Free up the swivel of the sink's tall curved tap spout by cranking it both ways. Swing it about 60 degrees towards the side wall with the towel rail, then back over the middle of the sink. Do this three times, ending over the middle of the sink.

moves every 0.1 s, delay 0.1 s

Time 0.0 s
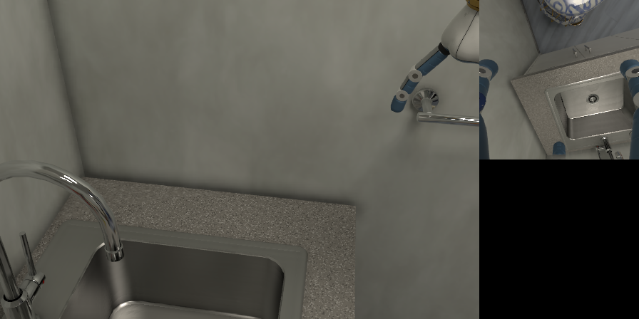C536 R572595407500600500419500442142t500418647i571541647m429541647e632574371

hold
R495500499501498502500t500506500i495497500m505497500
R488501497501495505500t500512500i490494500m510494500
R479502494502492509500t500511500i490494500m510494500
R472503492503490513500t500509499i491495499m509495499
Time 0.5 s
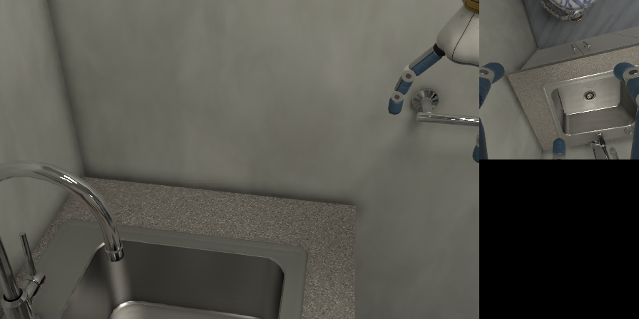C536 R567596406493600501423496437125t500429647i561535647m439535647e632574371

R467503490504489515500t500506500i491495500m509495500
R465503490504489516500t500505500i490495500m510495500
R463504490503489516500t500506500i490494500m510494500
R462505490503489517500t500507500i490494500m510494500
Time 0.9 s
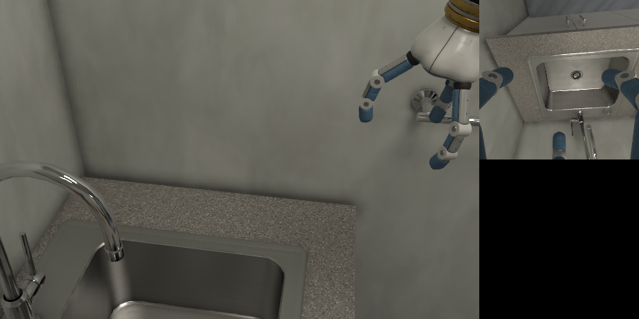C536 R552597402472596503436484425103t500437647i550529647m450529647e634574368

R461506490503490517500t500508500i492495500m508495500
R460506490503490518500t500508500i496498500m504498500
R459507490502490518500t500508500i497499500m503499500
R458507489502491519500t500497500i498499500m502499500
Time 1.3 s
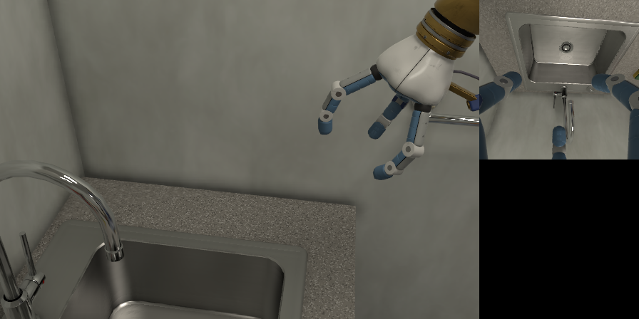C536 R535600398450587501453474416085t500447647i543525647m457525647e636574366

R457508489502493519500t500506500i485491498m515491498
R457509488503494520500t500503500i500499500m500499500
R456511488503495520500t500504500
R455512488503497520500t500502500
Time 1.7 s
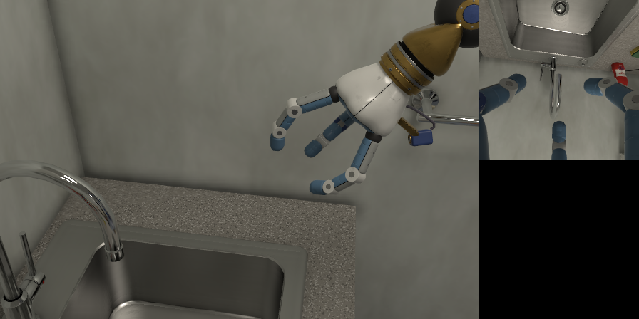C536 R518603393432573499467468411074t500450647i537521646m463521646e636574366

R454513488504499520500i503502500m497502500
R454515487505500520500
R456517487506502520500
R457519489507505519500
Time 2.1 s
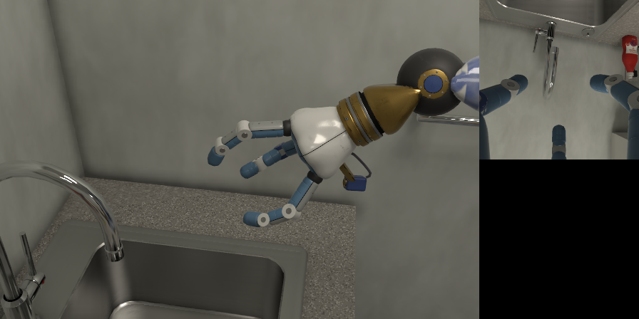C536 R497610388413549502478466408080t500452647i542524647m458524647e630574369

R465517491506506516500
R475513491504504513500
R483510492504503510500
R485509494504503508500
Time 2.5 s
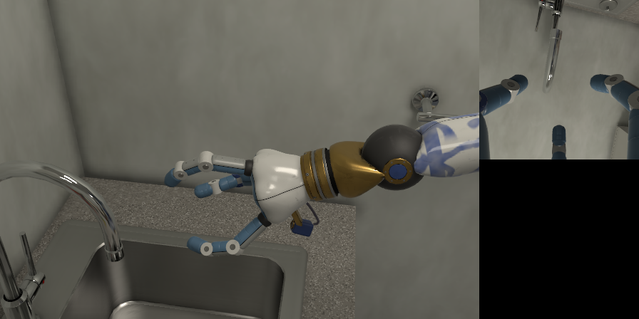C536 R485615385406532511479469407080t500452647i542524647m458524647e622576370

R483511493504504508500e481505484
R479515494506506511500e473508480
R476518491509508513500
R477520492510511512500
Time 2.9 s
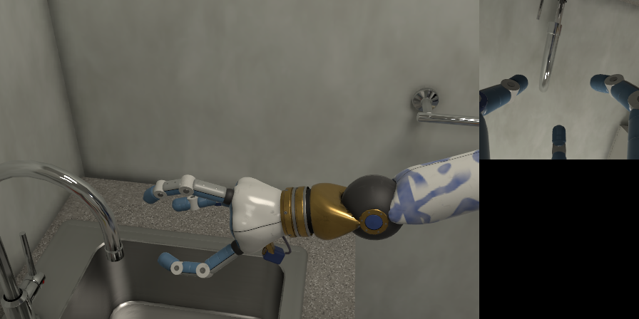C536 R478619382404520518477473407080t500452647i542524647m458524647e615578364

R481519493511514509500
R485517493511515506500
R487515494511516504500
R489514496510517501500
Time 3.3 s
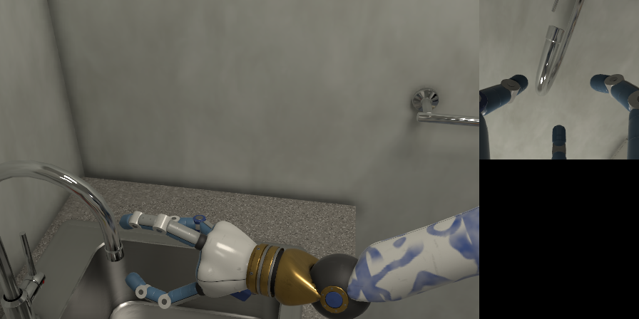C536 R470626380409503541459486410080t500452647i542524647m458524647e599587350

R491514496508518499500
R492512495507519498500
R493512496506518498500
R495511497504515497500
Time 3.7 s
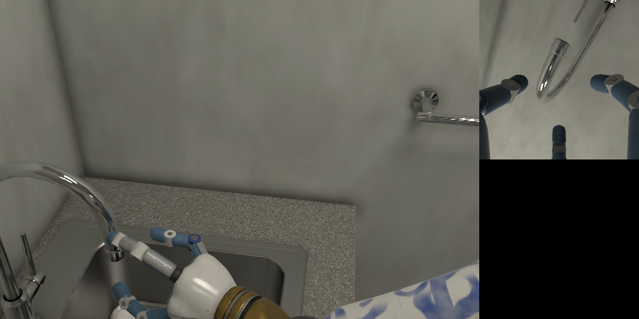C536 R467631379422500563437497422080t500452647i542524647m458524647e589597339

R497508499502512498500
R498504500501507499500
hold
hold
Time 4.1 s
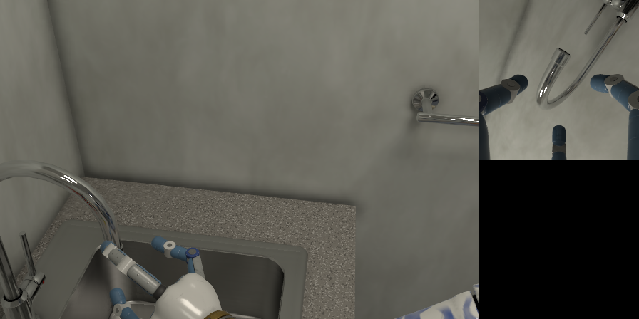C536 R466633379430500571429500430080t500452647i542524647m458524647e585602337

hold
R495500506t500504500i497498500m503498500
R490500512t500509500i492496500m508496500
R486501517t500512500i489494500m510494500
R484501518t500512500i489494500m511494500
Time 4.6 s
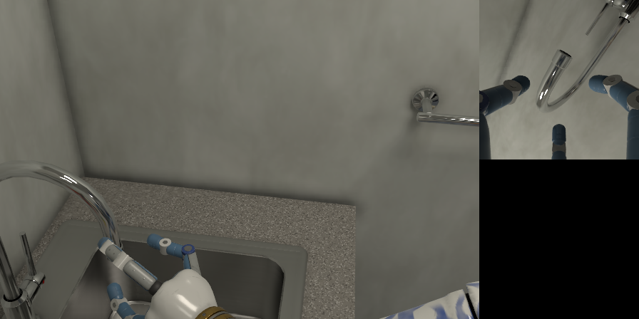C536 R463633382430500571429500430069t500458647i537521647m463521647e582604338

R485501517t500513500i489494500m511494500
R489500515t500513500i489494500m511494500
R493500512t500513500i489494500m511494500
R496500509t500512500i489493500m511493500
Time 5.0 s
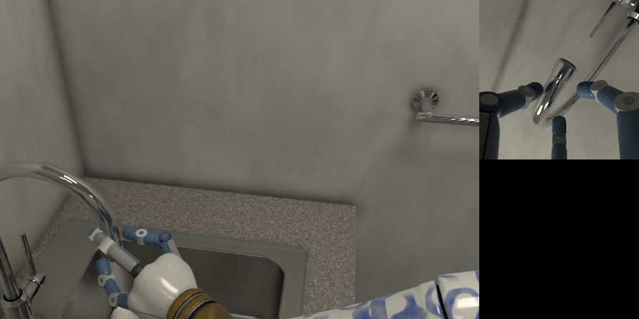C536 R458634389430500571429500430038t500474647i524514647m476514647e578607342

R498500506t500503498i498498498m502498498
R499500504t500506496i495497496m505496496
Rt500508495i495496496m505495496
Rt500513496i491493497m509492496
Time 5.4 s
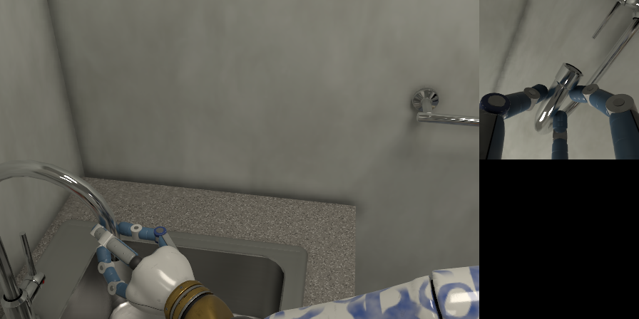C536 R457634391430500571429500430028t500477647i517512645m482512645e578607342

Rt500513496i492493497m509491496
Ri491493496m510492496
Rt500514495i491492495m509492496
Rt500515494i491492495m508492495
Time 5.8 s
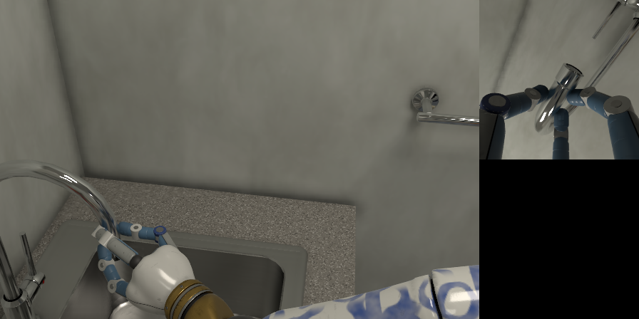C536 R457634391430500571429500430022t500478647i513511645m487511644e578607342

Rt500516494i492491495m508491495
Rt500516493i492491495m508491495
R499500502500499500500t500517492i492491494m508490494
R500500508500496500500t500518492i491490493m508490494
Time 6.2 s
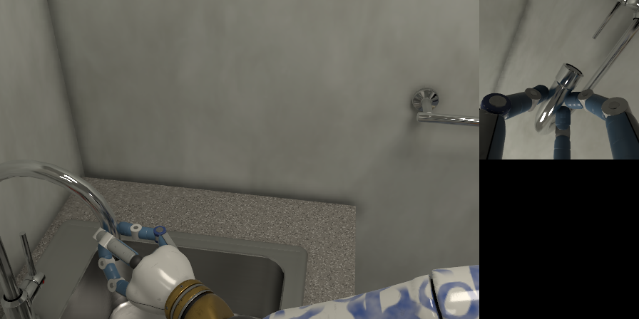C536 R457634391429500571429500429017t500478647i509510643m492511643e578607342

R501500515500491500500
R502499524500486500500t500519491i490489493m508489493
R502499532500483499500t500520490i490488492m509488492
R501500536500481499500
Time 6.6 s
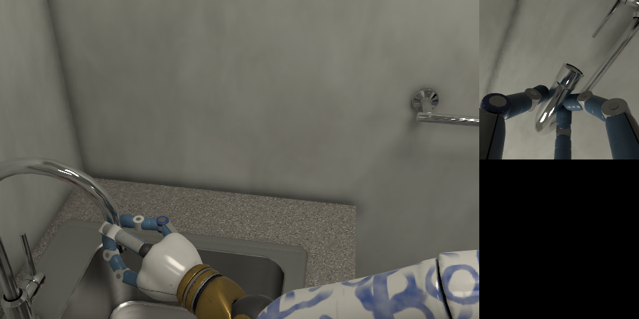C536 R458634398420499560440500420015t500478647i507511642m494511642e581601347

R499500537500480499500t500522489i489487491m510487491
R497500536500480500500
R495500536500479500500
R492499535500479500500
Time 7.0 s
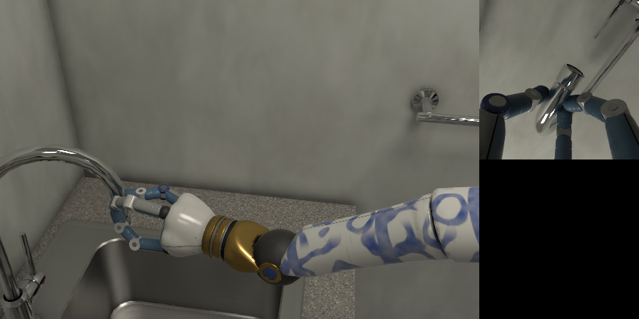C536 R457634412407499536464500407015t500479647i506511642m494511642e583596368

R490499534500479500500
R489498533500480500500
R487498533500480500500
R485497532500480500500
